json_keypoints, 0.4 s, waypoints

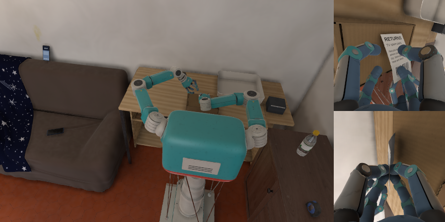R 482 5 140, 89 2 -45, -33 70 -63, 2, tips 0 -8 121, 7 0 122, 0 7 121, -9 0 121. L 545 79 151, 14 -68 -72, 79 -36 49, 39, tips 0 26 123, 26 0 123, 0 -26 123, -27 0 123. Base. Camera -766 91 1155, 72 10 -69, 17 -99 2
{"right": {"points": [375.2, 2.6, 194.0, 486.1, -2.5, 147.1, 478.9, 12.7, 133.5], "thumb": [0.0, -7.8, 121.2], "index": [6.5, 0.0, 121.7], "middle": [0.0, 7.2, 121.4], "ring": [-8.6, 0.0, 121.4]}, "left": {"points": [527.6, 159.6, 237.8, 568.4, 68.0, 165.6, 521.6, 89.1, 136.5], "thumb": [0.0, 26.3, 122.7], "index": [26.2, 0.0, 123.2], "middle": [0.0, -26.2, 123.1], "ring": [-27.3, 0.0, 123.2]}, "base": [0.0, 0.0, 0.000]}

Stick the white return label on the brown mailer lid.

{"right": {"points": [375.6, 2.8, 174.6, 483.6, -2.0, 121.5, 476.3, 12.0, 109.2], "thumb": [1.0, -5.7, 120.1], "index": [-3.4, 0.0, 115.7], "middle": [0.0, 0.9, 117.7], "ring": [-6.4, 0.0, 120.5]}, "left": {"points": [523.5, 138.6, 227.9, 564.9, 47.0, 155.9, 517.7, 68.4, 126.3], "thumb": [0.0, 26.5, 122.8], "index": [27.8, 0.0, 123.7], "middle": [0.0, -27.7, 123.7], "ring": [-27.2, 0.0, 123.3]}, "base": [0.2, 0.0, 0.000]}
